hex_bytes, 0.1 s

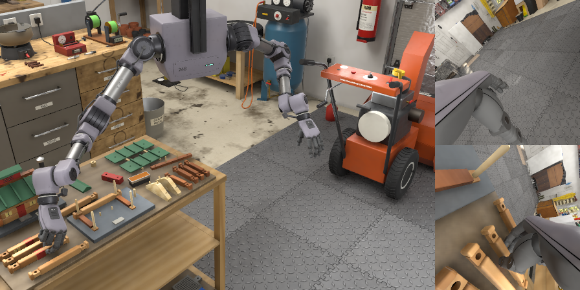R -554 981 1073, -39 88 -28, 74 12 -66, 16, tips 15 31 125, 22 62 126, 5 61 126, -11 40 67, -27 38 60. L 403 1016 1756, 0 100 0, -42 0 91, 96, tips 15 12 123, 26 -105 124, 5 -106 125, -16 -106 122, -40 -102 103. Base. Camera 1755, 0 49 87, 100 1 0

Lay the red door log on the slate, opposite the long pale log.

800800800800800800FFF8128AD7BC7F97AE7E28007B87DB8017FD7E68008007F4800800800800800800000800800800800800800800800800800800800800800800800800800
